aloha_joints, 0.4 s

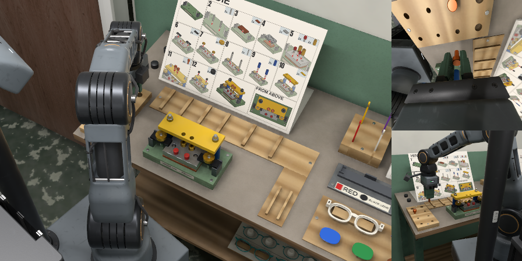R joints -42 10 108 0 61 119, 362 269 110, 0 0 -100, 98 22 0, 16. Torso joints 360. Base. Camera -248 -487 1152, 47 41 -78, 67 -74 1
[-0.726, 0.176, 1.890, 0.004, 1.073, 2.074, 0.18, 0.360, 0.000, 0.000, 0.000]

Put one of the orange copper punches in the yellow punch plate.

[-0.546, -0.043, 2.005, 0.002, 1.182, 1.896, 0.00, 0.360, 0.000, 0.000, 0.000]
